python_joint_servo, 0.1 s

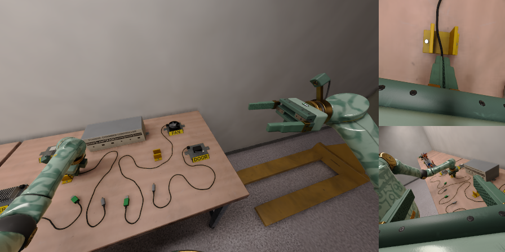R joints 34 51 -13 107 -70 86 -73, 410 -187 404, -2 100 -8, 99 1 -15, 110. L joints 23 38 -4 70 47 -111 -53, 418 582 18, -7 41 -91, 98 19 1, 1. Torso joints 431. Base. Camera 122 3 615, 75 3 -67, 3 -100 0
right.servo_j([0.597, 0.887, -0.232, 1.870, -1.216, 1.493, -1.278])
right.gripper.move(0.110)
left.servo_j([0.397, 0.655, -0.064, 1.213, 0.829, -1.932, -0.923])
left.gripper.move(0.001)
torso.move(0.431)
base.move(0.000, 0.000, 0.000)

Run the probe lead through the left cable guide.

left.servo_j([0.395, 0.656, -0.062, 1.216, 0.830, -1.932, -0.923])
left.gripper.move(0.000)
